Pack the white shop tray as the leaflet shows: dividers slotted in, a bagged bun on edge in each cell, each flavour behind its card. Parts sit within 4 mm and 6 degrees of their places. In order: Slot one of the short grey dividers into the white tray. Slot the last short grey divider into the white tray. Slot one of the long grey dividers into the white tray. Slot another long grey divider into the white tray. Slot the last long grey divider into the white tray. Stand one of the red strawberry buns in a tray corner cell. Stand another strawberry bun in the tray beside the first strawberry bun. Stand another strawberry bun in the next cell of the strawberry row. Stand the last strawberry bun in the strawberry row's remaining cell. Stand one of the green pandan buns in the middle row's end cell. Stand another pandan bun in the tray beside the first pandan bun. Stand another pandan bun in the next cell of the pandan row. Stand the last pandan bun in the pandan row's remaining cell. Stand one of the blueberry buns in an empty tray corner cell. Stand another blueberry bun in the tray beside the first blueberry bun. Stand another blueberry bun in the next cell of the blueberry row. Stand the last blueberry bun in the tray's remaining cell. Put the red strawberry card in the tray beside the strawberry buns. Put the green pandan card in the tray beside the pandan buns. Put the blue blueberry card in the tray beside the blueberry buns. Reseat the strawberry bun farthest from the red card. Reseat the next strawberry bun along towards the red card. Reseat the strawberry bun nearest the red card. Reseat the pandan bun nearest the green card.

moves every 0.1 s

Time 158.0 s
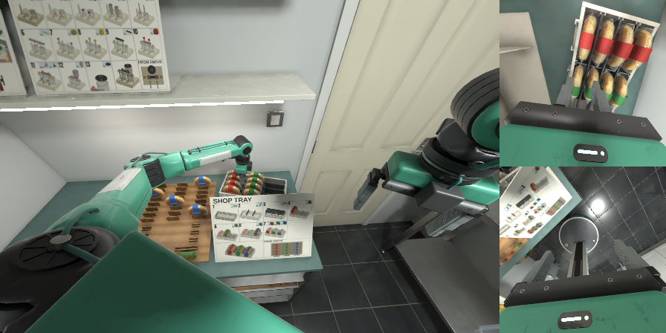C543 R566574291500600500589500454110e644534242 L491663399499600499517502599032e415599349 E526543

L451484515501495500500
L451487515501495500504
L451489516500495500500e475486493
L450490516500494500504
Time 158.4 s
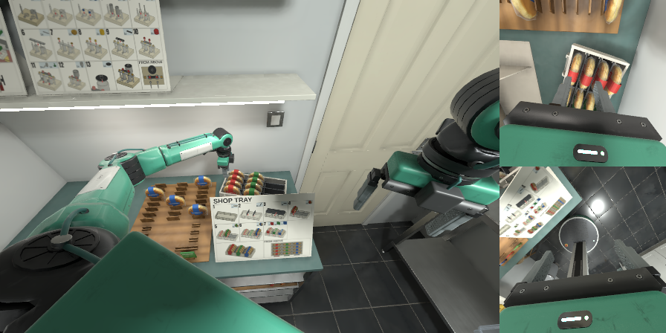C543 R566574291501600500589499454110e644534242 L469658407499600499509501600044e402593346 E526543

L450492516500494500500
L449495515501495500500
L449500514501495500500
L451507512501495500500
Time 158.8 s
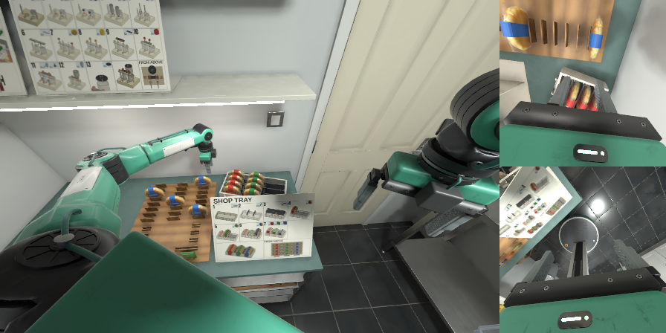C543 R566574291501600500589499454110e644534242 L447657415500600500501500600044e392589341 E526543

L455515511501495500500
L463521509501496500500
L476521505500497500500
L488518502
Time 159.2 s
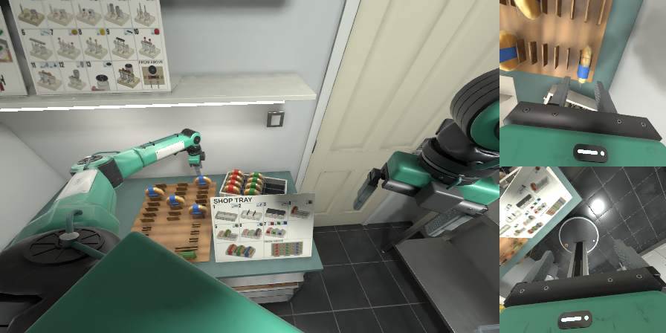C543 R566574291501600500589499454110e645534242 L434666419500600500495500600044e389590339 E526543

L496510500
L499502498501500500500
hold
hold
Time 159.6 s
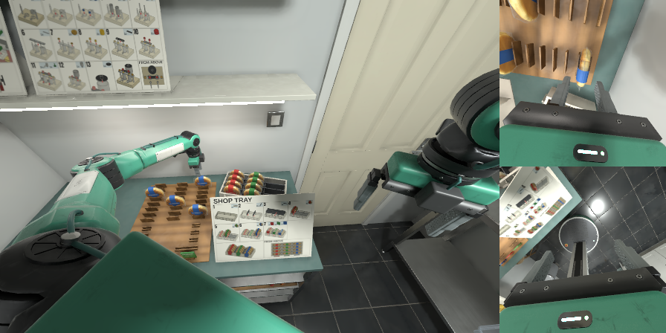C543 R566574291501600500589499454110e644534242 L433668419501600500495500600044e389591338 E526543

hold
hold
L502510500500500501497
L503522500500500501496e512508505
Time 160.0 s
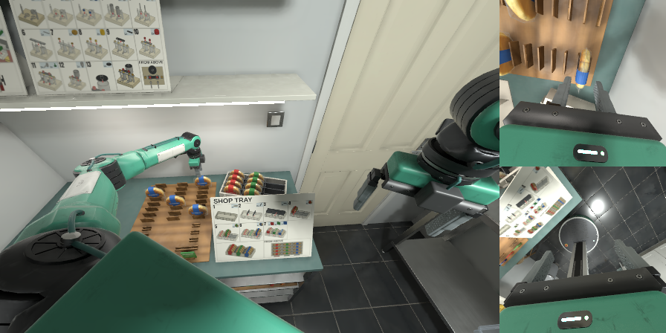C543 R566574291501600500589499454110e644534242 L433672419500600500495500600040e390592339 E526543

L503527499
L501526499
L500524498
L500519498
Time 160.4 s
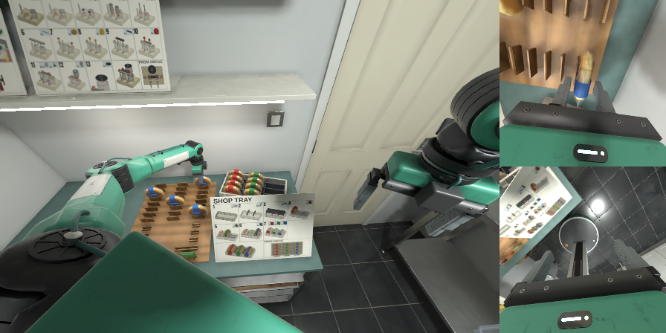C543 R566574291501600500589499454110e644534242 L433683419500600500495500600040e394596339 E526543

L501510498
L501502498
hold
L500498499500500500475
hold
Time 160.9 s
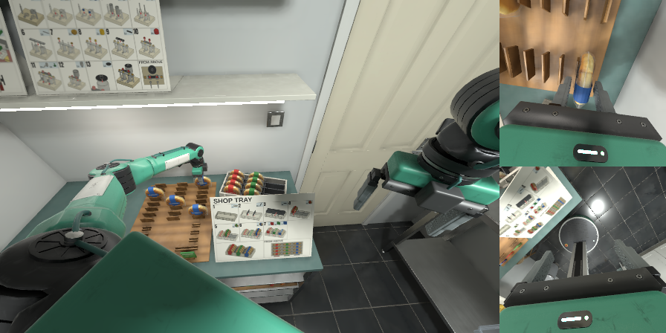C543 R566574291501600500589499454110e644534242 L433685419500600500495500600037e395598340 E526543

hold
hold
L501496499
L501487499
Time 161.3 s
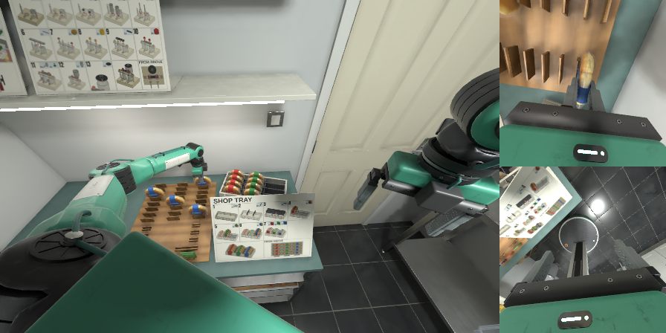C543 R566574291501600500589499454110e644534242 L434685419500600500495500600017e395598340 E526543

L500477498
L501470498
L505467498
L517465499500502500500
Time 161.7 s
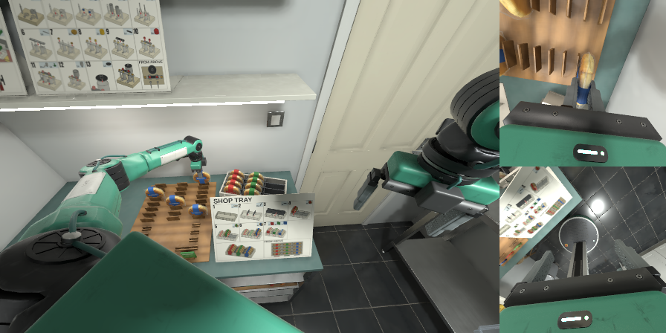C543 R566574291501600500589499454110e644534242 L434673419500600500495500600017e391593339 E526543

L530463499500503500500
L541465499500503500500
L547470499500504500500e521495515
L550474499500505500500e525496516
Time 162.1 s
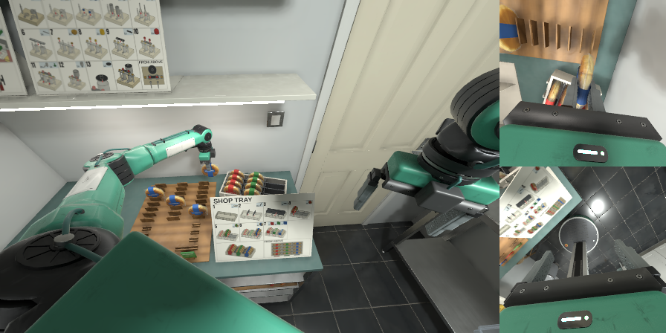C543 R566574291501600500589499454110e644534242 L451659419500600501501499600017e396590343 E526543

L550475498500504500500
L551478498500504500500
L552479499500505500500
L553481498500505500500
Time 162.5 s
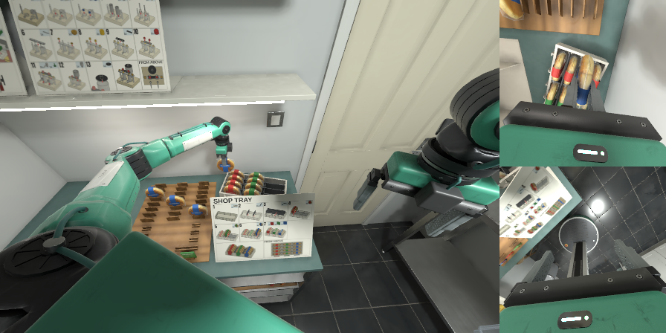C543 R566574291501600500589499454110e644534242 L473650418500600500508500600017e409590350 E526543

L553483498500504500500
L555487498500505500500
L555491497500505500500e546497513
L555495497500505500500
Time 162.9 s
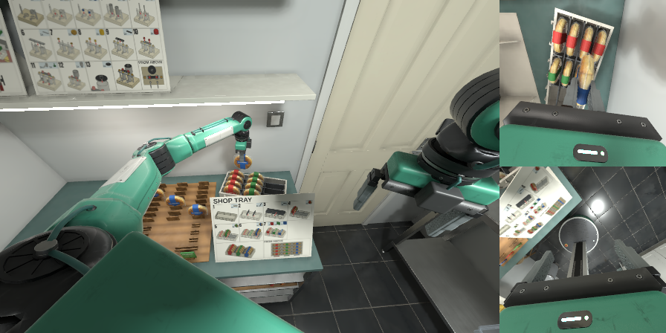C543 R566574291501600500589499454110e644534242 L496644417499600500515500599017e426589355 E526543

L554499497500505499500
L548507497500504499500
L539514497501503500500
L525518497501502500500
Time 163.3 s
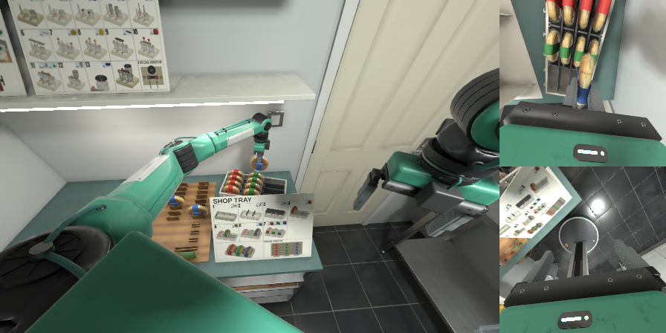C543 R566574291501600500589499454110e644534242 L517647416500600500521500598017e444590356 E526543

L511518498
L502510499
L500502499
hold
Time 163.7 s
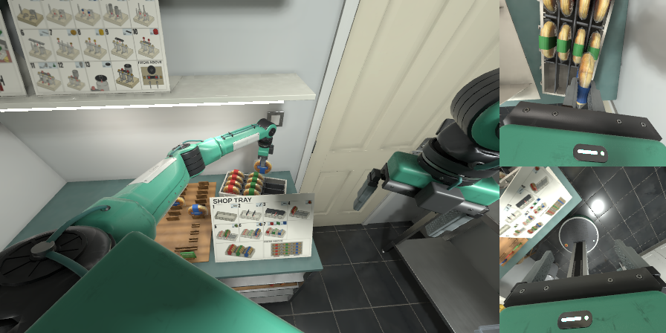C543 R566574291501600500589499454110e644534242 L520653416500600500521500598017e448593355 E526543

hold
hold
hold
hold
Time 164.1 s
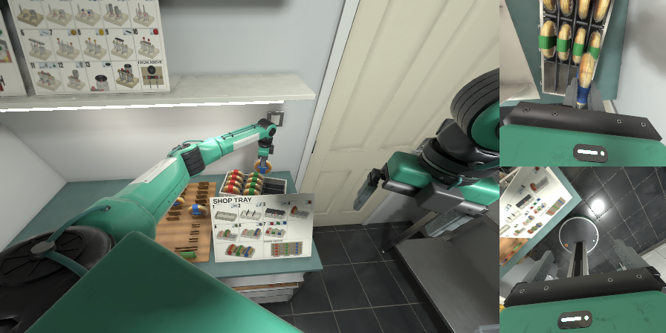C543 R566574291500600500589500454110e644534242 L520653416500600500521500598017e448593356 E526543

B505492500
B513479500
B520467500
L508500499500501501500 B522463500
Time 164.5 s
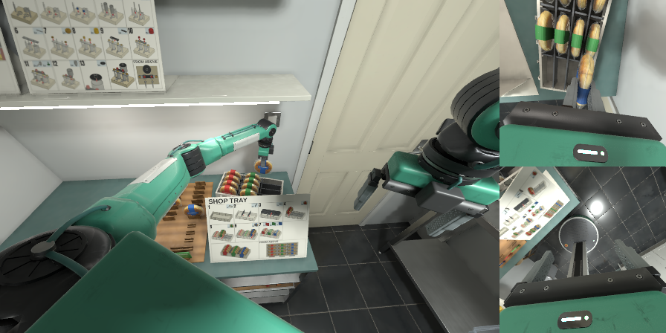C543 R567574291501600500589499454110e647534241 L522653416501600500521500598017e452593356 E526543

L506499498 B520466500
B513478500
hold
hold
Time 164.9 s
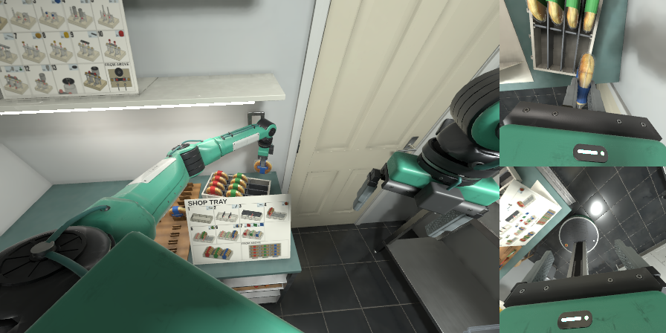C543 R565575291499600500589500454110e639534242 L518653416499600500522500597017e443592355 E526543

hold
hold
hold
hold
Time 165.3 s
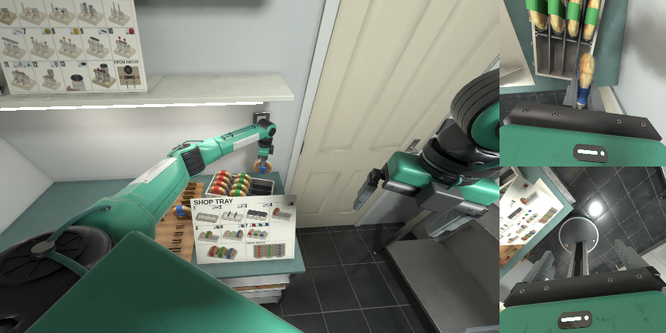C543 R567574291501600500589499454110e645534242 L521653416500600500522500598017e450593356 E526543

hold
hold
hold
hold
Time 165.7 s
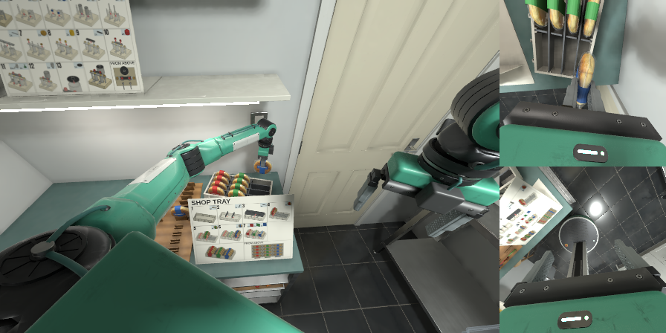C543 R566574291501600500589500454110e644534242 L520653416500600500522500598017e448593356 E526543

L500499499
hold
hold
hold
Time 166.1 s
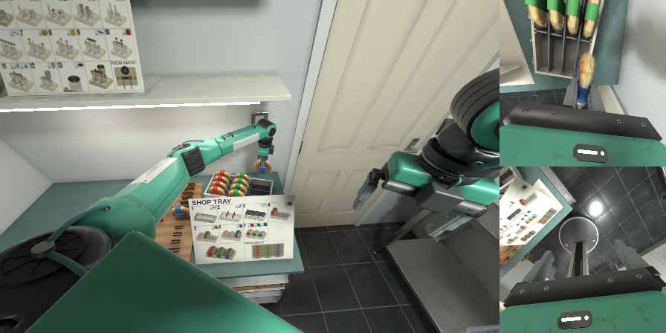C543 R566574291500600500589500454110e643534242 L520653416500600500522500598017e448593355 E526543

hold
hold
hold
hold
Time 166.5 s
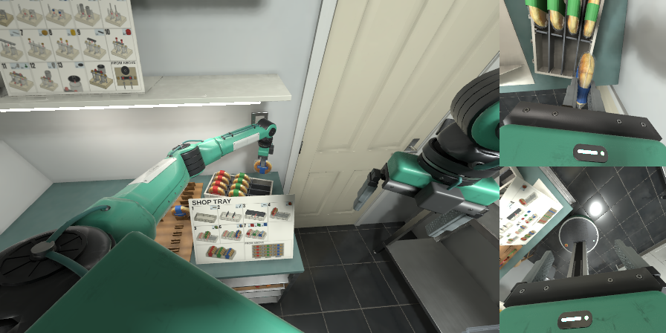C543 R566574291501600500589499454110e644534242 L520653416500600500522500598017e448593356 E526543

hold
hold
hold
hold
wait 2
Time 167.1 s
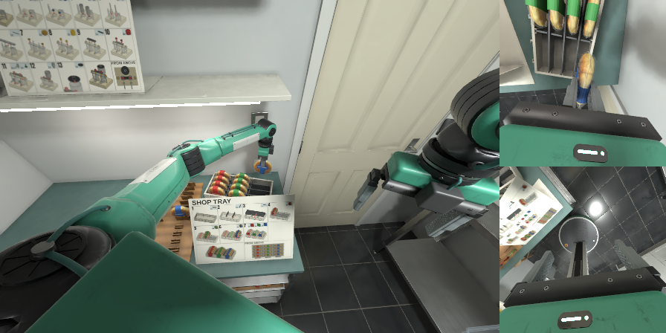C543 R566574291501600500589499454110e644534242 L520653416500600500522500598017e448593356 E526543

L499506497
L499515496499500499500
L499523496
L499528497
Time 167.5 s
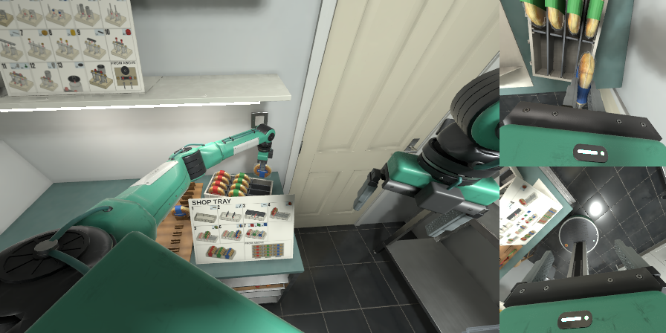C543 R566574291501600500589499454110e644534242 L520661415501600499522501598017e449595354 E526543

L500531498
L500532499
L499530499
L499529498500500500504
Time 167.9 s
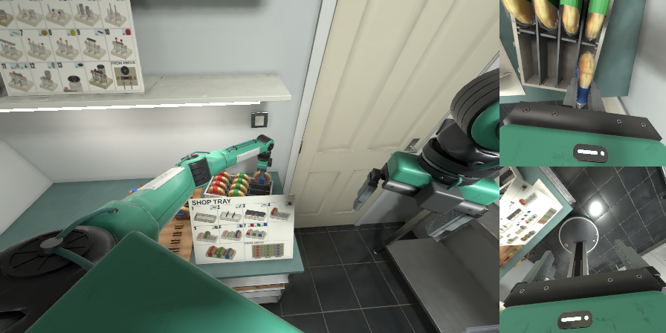C543 R566574291501600500589499454110e644534242 L520675415501600499522501598017e453601352 E526543

L499524498
L500517498
L499511499
L499508499
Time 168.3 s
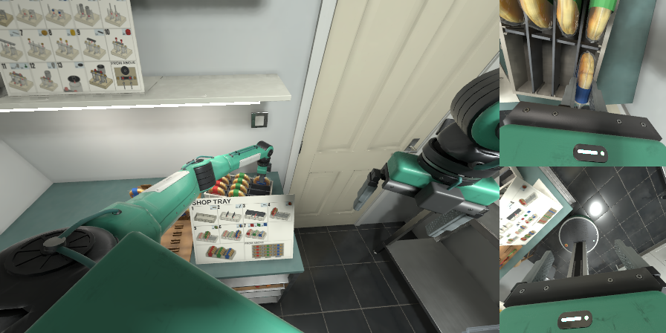C543 R566574291501600500589499454110e644534242 L520683415501600499522501597022e457604350 E526543

hold
L499500499
hold
L499499498500500500510
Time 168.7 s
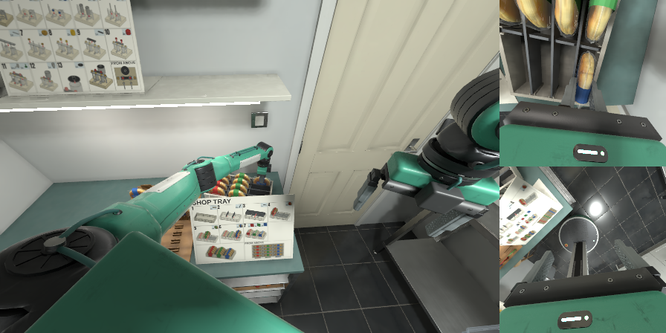C543 R566574291501600500589499454110e644534242 L520683415501600499522501598022e457604349 E526543

hold
hold
L499498499
hold
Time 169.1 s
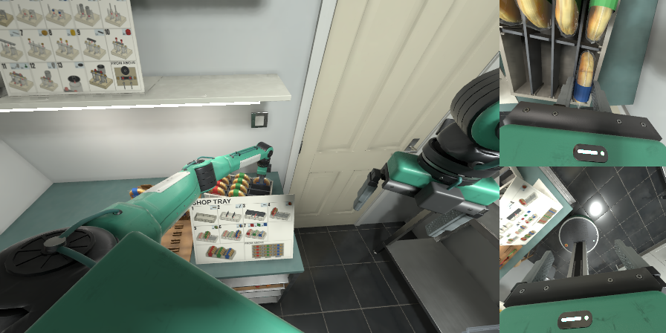C543 R566574291500600500589500454110e644534242 L520683415501600499522501598032e457605350 E526543

hold
hold
hold
hold
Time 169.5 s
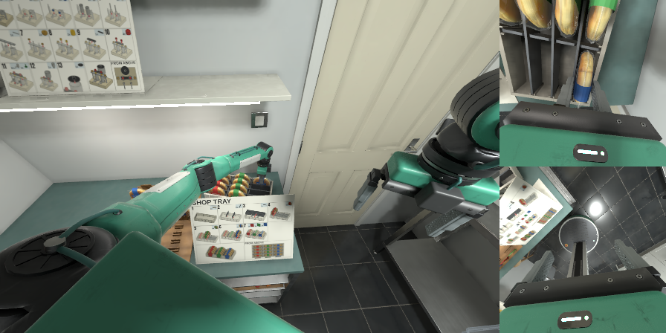C543 R566574291500600500589500454110e644534242 L520683415501600499522501598032e457604350 E526543

L501498498
hold
hold
hold
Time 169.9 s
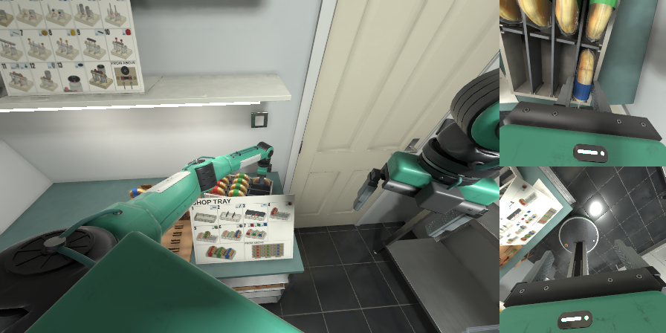C543 R566574291500600500589500454110e644534242 L521683415501600499522501598032e458604350 E526543

L499488498
L498477498
L495476499
L490481498e488491505
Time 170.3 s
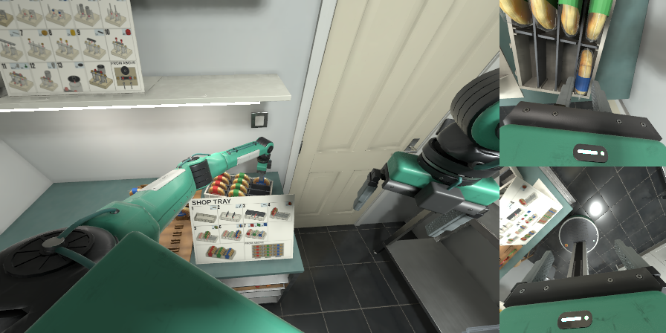C543 R566574291500600500589500454110e644534242 L519675415501600499522501598032e453603351 E526543

L478484496500499500500
L464486495500498500500
L453487494500498500500
L448487493500498500500
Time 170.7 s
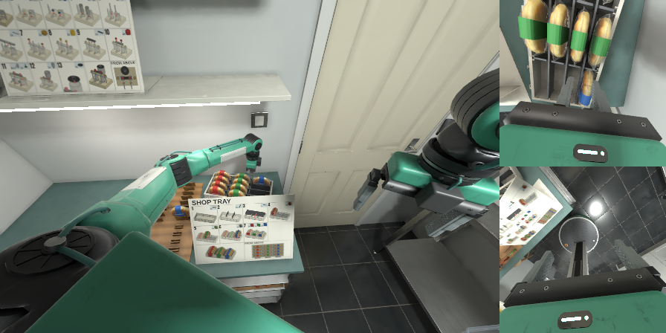C543 R566574291500600500589500454110e644534242 L503670414500600500520500598032e436601352 E526543

L446487493500497500500
L447488493
L448487493499498500500
L447488493499497500503e458488490
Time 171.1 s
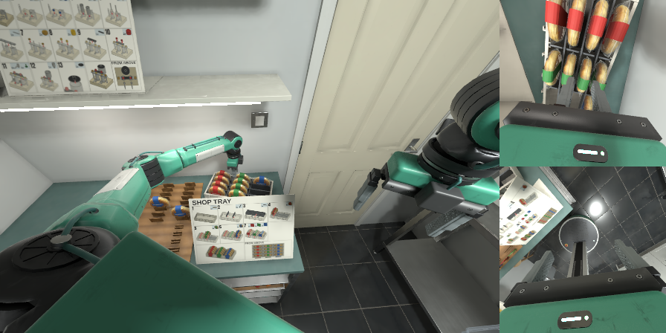C543 R566574291500600500589500454110e644534242 L480665412501600500516500599032e414598349 E526543

L447488493500497500500
L448488493500498500500
L447488492500498500500
L447487493500498500503
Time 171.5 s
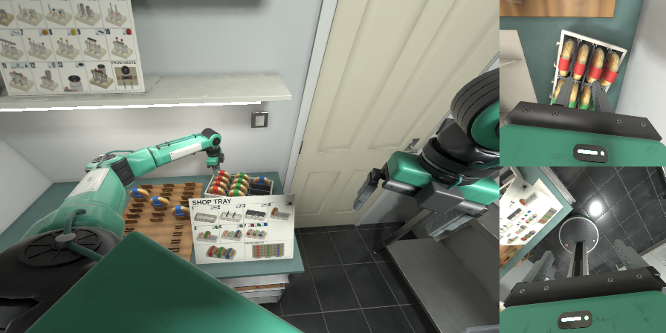C543 R566574291501600500589499454110e644534242 L457660410501600500512500599038e395592342 E526543

L448488493500498500500
L448488493500497500500
L448488492
L448488493500498501504
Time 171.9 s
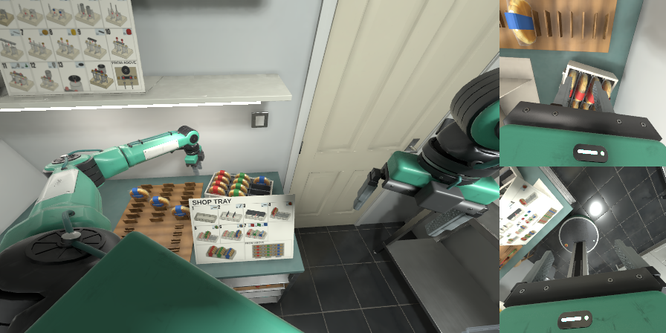C543 R566574291501600500589499454110e644534242 L434655408501600500509500600042e380585334 E526543

L448490493500497501500
L447493492500497500500
L447495492500498500500
L447496492500498500500
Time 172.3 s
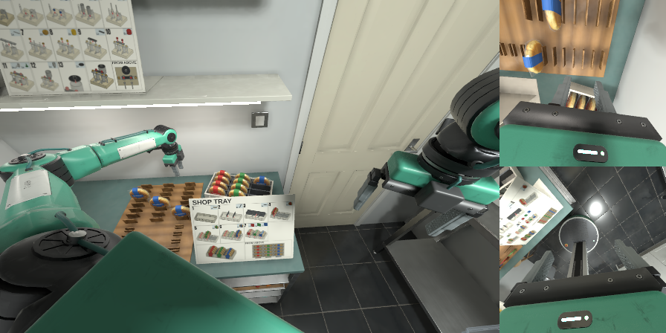C543 R566574291501600500589499454110e645534242 L410653406501600500505500600042e369577325 E526543

L447498491500497500500
L447500490500497500503
L447501491500498500500
L448501491500498501500
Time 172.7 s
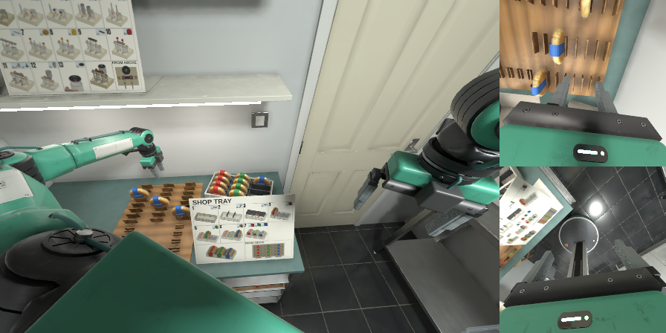C543 R567574292501600500589499454110e645534242 L387654403501600500501500600045e362569318 E526543

L448502491500498501500
L447503490500497500500
L447506491501497500500
L450511491
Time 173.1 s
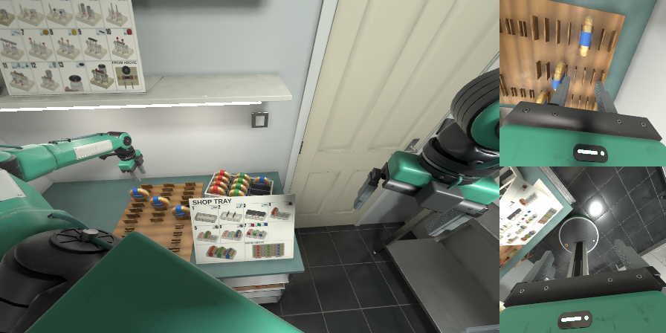C543 R567574292501600500589499454110e645534242 L363657400501600501498499600045e359565314 E526543

L456518492500498501500
L465523493
L479523496
L491520497
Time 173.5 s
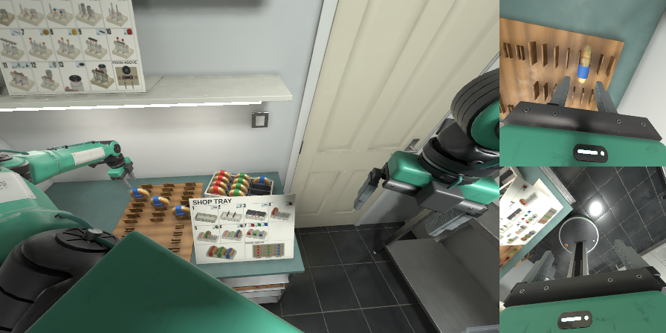C543 R567574292501600500589499454110e645534242 L350667399500600500496500600045e361569315 E526543

L498510498
L500502497
hold
hold
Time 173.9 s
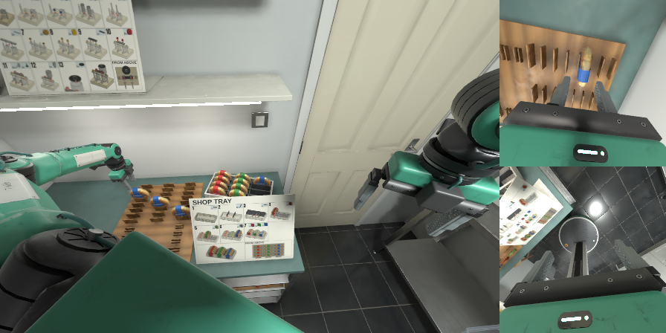C543 R567574291501600500589499454110e645534242 L350669398500600500496500600045e361570315 E526543

hold
hold
L502499500
hold
hold
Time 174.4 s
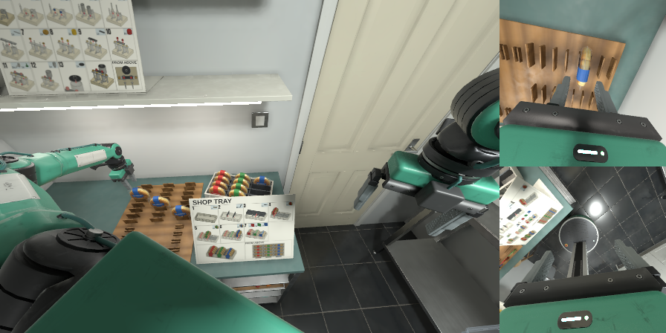C543 R567574292501600500589499454110e645534242 L350669399500600500496500600045e361571315 E526543

hold
L500509499500499500497
L500520500501499499495e508513510
L500526500501499499500e510516511
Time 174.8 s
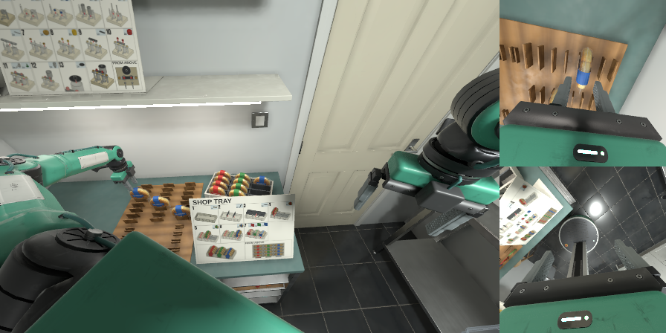C543 R567574292501600500589499454110e645534242 L350674399501600500495500600040e362573317 E526543

L500525500e510519510
L501524498e509521507
L501519498e508518506
L500510498
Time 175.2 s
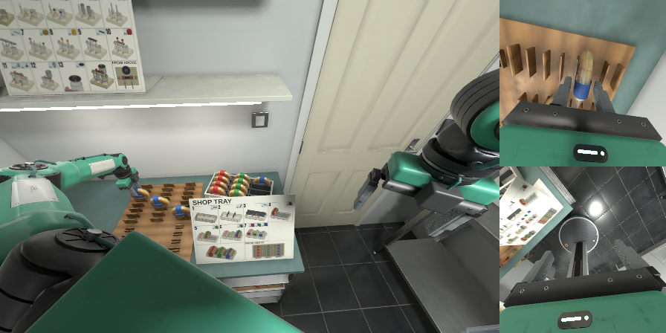C543 R567574291501600500589499454110e645534242 L350684399501600501495499600040e366581320 E526543

hold
L500498498
L501498498500500500475
hold
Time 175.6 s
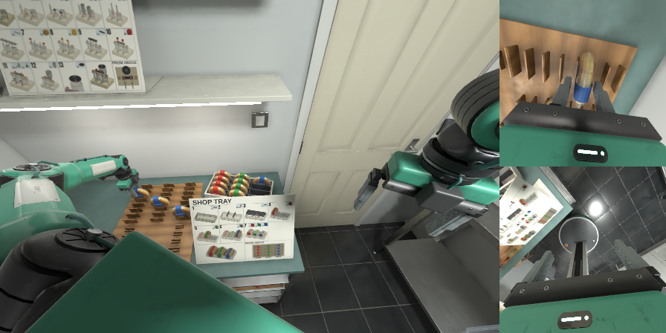C543 R567574291501600500589499454110e645534242 L350685399501600501495499600031e366581320 E526543

hold
hold
L500497499
L500488498
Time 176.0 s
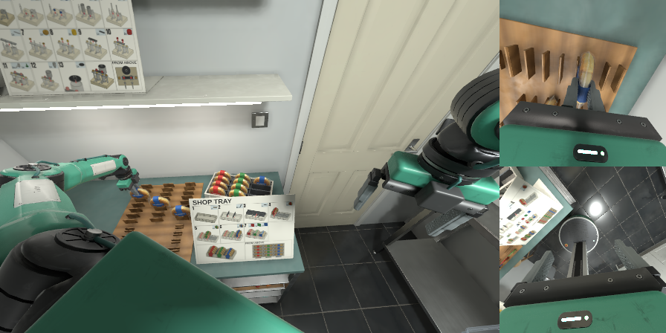C543 R567574292501600500589499454110e645534242 L350685399501600501495499600016e366581320 E526543

L501478498
L502474498
L506476499
L518481500500501500500
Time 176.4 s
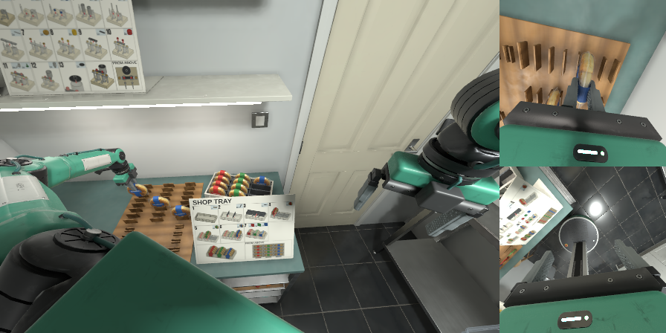C543 R567574291501600500589499454110e645534242 L352675399501600501495499600016e363574318 E526543

L532485501500502500500
L543486501500502500500
L551486501500502500500
L553486501500502500500
